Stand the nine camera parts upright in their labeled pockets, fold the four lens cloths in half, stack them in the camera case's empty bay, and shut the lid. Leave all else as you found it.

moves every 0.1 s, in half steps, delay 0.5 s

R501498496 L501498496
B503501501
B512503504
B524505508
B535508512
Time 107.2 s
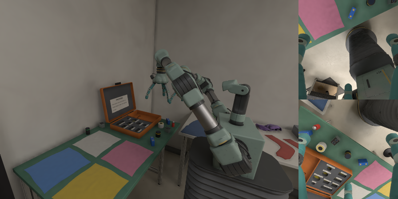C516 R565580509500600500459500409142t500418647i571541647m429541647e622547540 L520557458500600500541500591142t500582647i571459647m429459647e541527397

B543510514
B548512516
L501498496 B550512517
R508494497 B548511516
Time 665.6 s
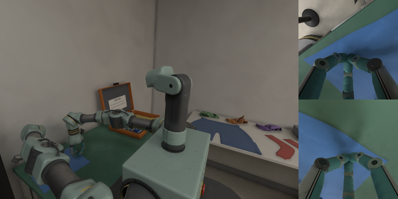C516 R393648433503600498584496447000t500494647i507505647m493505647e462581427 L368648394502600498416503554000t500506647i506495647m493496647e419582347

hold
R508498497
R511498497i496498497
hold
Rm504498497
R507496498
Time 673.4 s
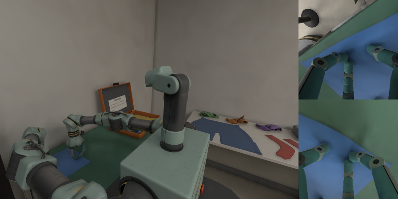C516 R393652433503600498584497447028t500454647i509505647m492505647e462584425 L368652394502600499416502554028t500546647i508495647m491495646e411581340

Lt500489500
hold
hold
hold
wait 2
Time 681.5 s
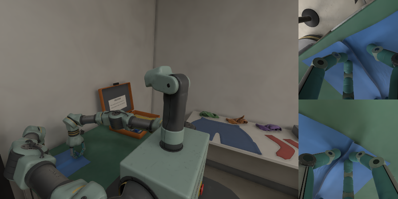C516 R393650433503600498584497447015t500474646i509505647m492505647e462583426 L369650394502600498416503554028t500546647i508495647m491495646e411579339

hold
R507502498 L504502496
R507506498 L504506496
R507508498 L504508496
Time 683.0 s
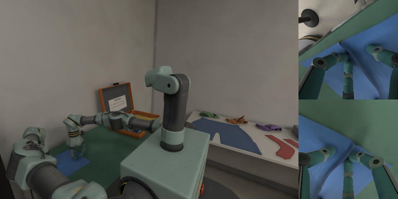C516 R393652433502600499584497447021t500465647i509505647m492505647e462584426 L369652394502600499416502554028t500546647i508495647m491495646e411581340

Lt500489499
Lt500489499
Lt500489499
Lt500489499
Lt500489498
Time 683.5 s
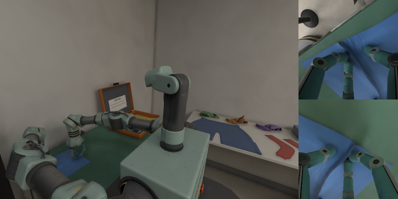C516 R393652433502600499584497447021t500465646i509505647m492505647e462584426 L368651395501600499416502554024t500541648i508495647m491495646e411580340

hold
L508502494
hold
hold
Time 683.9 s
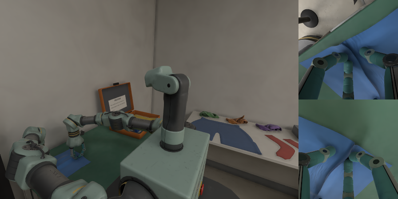C516 R393652433502600499584497447021t500465646i509505647m492505647e462584426 L368651395501600499416502554018t500532648i508495647m491495646e411580340

Rt500505500
Rt500507501
hold
Rt500508500
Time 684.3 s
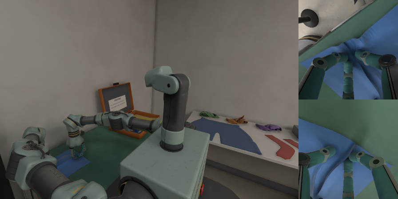C516 R393652433502600499584497447021t500465646i509505647m492505647e462584426 L368652394502600499416502554012t500523647i508495647m491495646e411580340

Rt500510499
Rt500511499
hold
Rt500506499
hold
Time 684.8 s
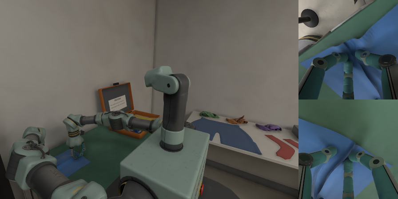C516 R393651433502600499585498447019t500467648i509505647m492505647e462583426 L368652394502600499416502554012t500523647i508495647m491495646e411580340

hold
hold
Lt500503500
Lt500507499
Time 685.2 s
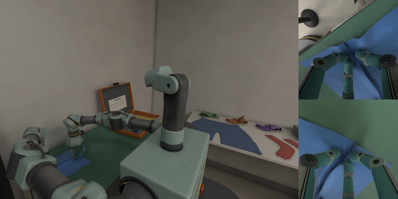C516 R393651433502600499585498447014t500475648i509505647m492505647e462583426 L368652394502600499416502554012t500523647i508495647m491495646e411580340

Lt500508499
Lt500509500
Lt500507500
Lt500505501
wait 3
Lt500510500
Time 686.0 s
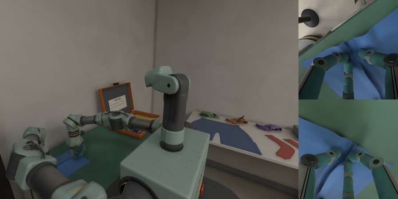C516 R393652433502600499585498447013t500476648i509505647m492505647e462583426 L369652394502600498416503554017t500531646i508496646m491495646e411581340

Lt500513501
Lt500513501
Lt500512500
hold
Lt500507500
hold
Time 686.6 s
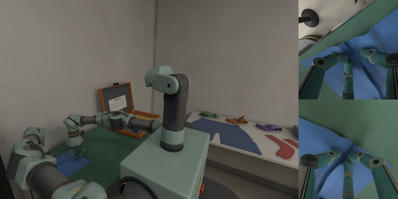C516 R393652433502600499585498447013t500476648i509505647m492505647e462583426 L369652394502600498416503554019t500535646i508496646m491495646e411581340

Lt500503501
hold
hold
L504496496
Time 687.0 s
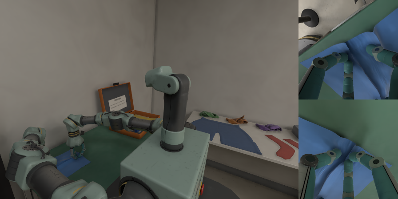C516 R393652433502600499585498447013t500476648i509505647m492505647e462583426 L369652394502600499416503554027t500546646i508495646m491495646e411581340

L504494496
L504490496
hold
L507490496
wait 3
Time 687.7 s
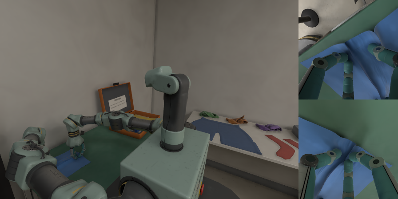C516 R393652433502600499585498447013t500477647i509505647m492505647e462583426 L369652394502600498416503554029t500549647i508495646m491495646e411580340

hold
Lt500488500
hold
Lt500488500
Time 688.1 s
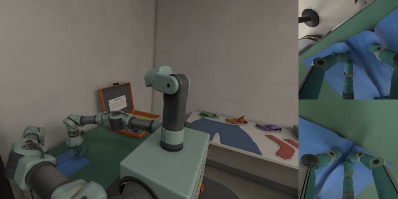C516 R393652433502600499584498447013t500477647i509505647m492505647e462583426 L369651394502600498416503554030t500550647i508495646m491495646e411580340

Lt500493499
Lt500495500
hold
Lt500499500
hold
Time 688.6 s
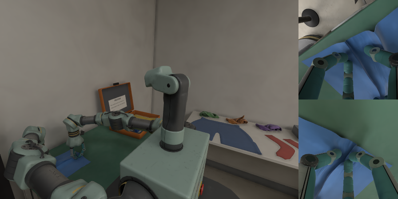C516 R393652433502600499584498447013t500477647i509505647m492505647e462583426 L369651394502600498416503554023t500540647i508495646m491495646e411580339

hold
L506500497
L506504497
L506506497
L506504497
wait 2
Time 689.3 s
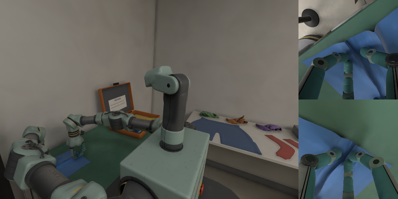C516 R393652433502600499584498447013t500477647i509505647m492505647e462583426 L369651394502600498416503554019t500534647i508495646m491495646e411580339

Lt500492500
hold
L507500496t500492500
hold
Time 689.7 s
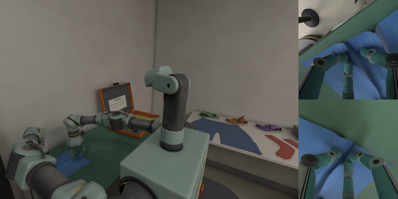C516 R393652433502600499584498447013t500477647i509505647m492505647e462583426 L369652394502600498416503554019t500534646i508495646m491495646e411580340

hold
hold
hold
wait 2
R510502495500500500500t500507499i496498500m504498500 L508500494500500500500t500494499i496502500m504502500
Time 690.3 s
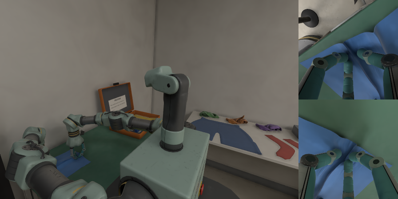C516 R393652433502600499584498447013t500477647i509505647m492505647e462583426 L368652394502600499416502554015t500527647i508495646m491495646e411580340

R510502495501500501500 L508500494501500501500
Rt500502499i495497500m504497500 Lt500499500i496503500m504502500
Ri495497499m505497499 L504500496i495503500m505503500
R506502497i494497499m506497499 Li494503499m505503499
R504502498t500504499i495498498m504498498 Lt500499500i496502499
R503502500t500510496i488494492m511494492 L501502499t500492498i490505494m510505494
R503502500t500515494i480490486m519490486 L500502500t500486495i482509488m518508488
R503502500t500514494i479489485m521490485 Lt500484493i478512483m522511484
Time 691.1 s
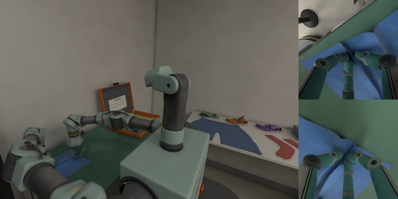C516 R393652433501600500585499447007t500480647i507504647m494503647e463583428 L369652394501600499416501554009t500523646i506497647m494497647e410580338

R501500501i479490485 L500500500i478510484m522509485
hold
R503500500 L501500499
R503500500
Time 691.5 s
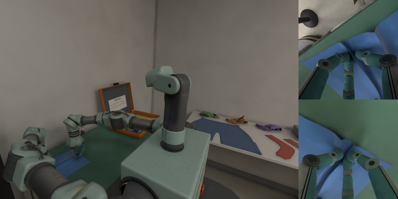C516 R393652433502600500584498447003t500483646i506502648m495501647e462583427 L369652394501600499416501554007t500522646i505498648m494499648e410580339

hold
hold
L503500497
hold
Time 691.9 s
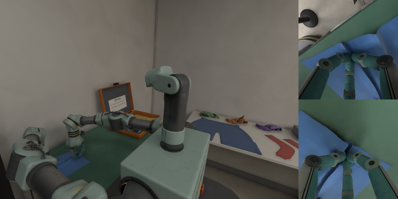C516 R393652433502600499585498447001t500486645i505501647m495501647e462584425 L368652395501600499416501554001t500516644i505501647m495501647e411581340

hold
hold
hold
hold
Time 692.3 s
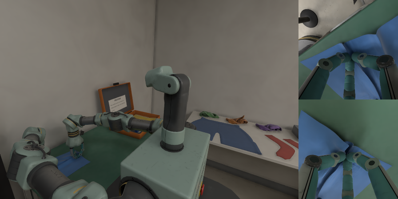C516 R392652433502600499584498447001t500486645i505501647m495501647e461584424 L368652395501600499416501554001t500516644i505501647m495501647e411581340

R506498500 L503498497
R506496500 L503494497
R507492498 L503490497
R507488498 L506486497
R508484497500500503500 L507482496501498501500
R510480495 L510478495
R510476495 L508476494
R510472495 L510474495
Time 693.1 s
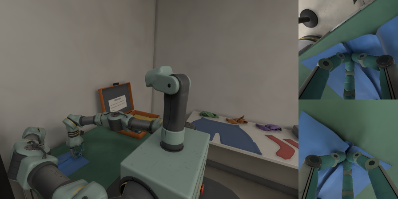C516 R392652434502600499585498447001t500486645i505501647m495501647e461584424 L368652395501600499416501554001t500516644i505501647m495501647e411581341

R508472497 L507474496
R508474497 L507472496
R507474496 L507474496
R507476496501500501500 L508476497
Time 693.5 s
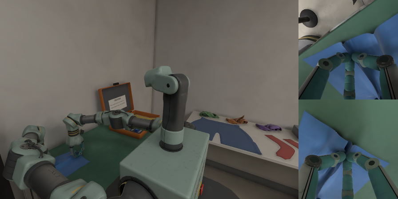C516 R392650433501600499585499447000t500486645i505501647m495501647e462582427 L368649395501600500415501553001t500516644i505501647m495501647e410579339

R507476496 L508478497501500501500
R508480497 L507478498
R507482498 L506480497
R506484497 L506484497
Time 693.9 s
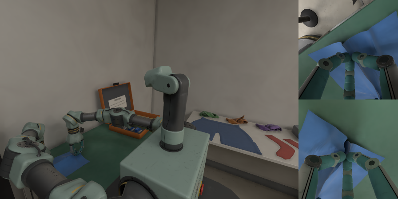C516 R393646433501600499585499447000t500486645i505501647m495501647e463579429 L368645395501600500415501553001t500516644i505501647m495501647e410576338

R506488497
hold
hold
hold
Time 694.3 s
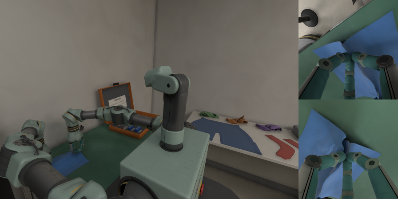C516 R393642433500600500585500447000t500486645i505501647m495501647e464577430 L369642395500600500415500553001t500516644i505501647m495501647e409573336

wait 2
R507492498 L506490497
R507484498 L507484496
R507476498 L507474496
R508468497 L505468494
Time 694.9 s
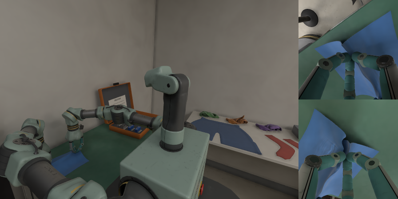C516 R393641433500600500585500447000t500486645i505501647m495501647e464576430 L369641395500600500415500553001t500516644i505501647m495501647e409572336

R507460496 L505460494
R508454494500502500500 L505456494499502501500
R510446493 L507446496
R511442491500504500500 L508442494499504501500
R515438490499506501500 L507438493500506500500
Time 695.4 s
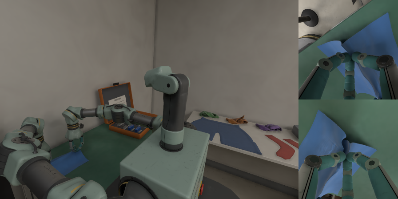C516 R393638433500600500585500447000t500486645i505501647m495501647e464575430 L369638395500600500415500553001t500516644i505501647m495501647e409571336

R521440484499508501500 L507440490500508500500
R523442478499512501500 L507442487500512500500
R526444475500514500500 L508444486499514501500
R526446472499516501500 L508444486499516501500
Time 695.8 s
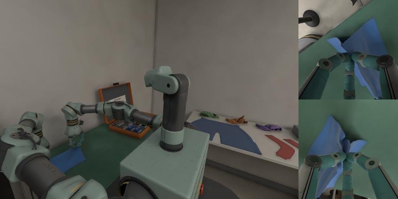C516 R394631432500600500584500446000t500486645i505501647m495501647e465570431 L369631394500600500416500554001t500516644i505501647m495501647e409567335

R527446471499516501500 L507446484499516501500
R530448468497518500500 L505448486499518501500
R533452465497522500500 L507454487497522500500
R534458463497524500500 L505458488499524501500
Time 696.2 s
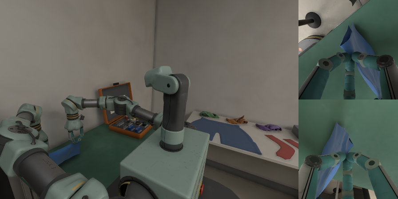C516 R396621429499600499581500441000t500486645i505501647m495501647e467564433 L370621393500600500419500558001t500516644i505501647m495501647e410561334

R534462463499528501500 L507464490499526501500
R534468461499528501500 L507468490497528503500
R534472461499528501500 L507472493497528503500
R533476459499528501500 L507476493497528503500
